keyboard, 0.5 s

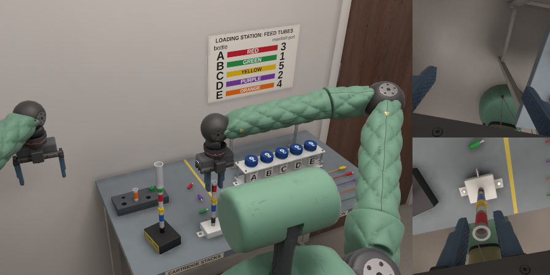R 35 817 1096, 0 100 0, 91 0 42, 32. L -490 771 1071, 0 100 0, 93 0 36, 110. Camera 1008, 1 50 86, 100 -1 0

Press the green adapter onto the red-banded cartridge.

R> a2 r31 w1
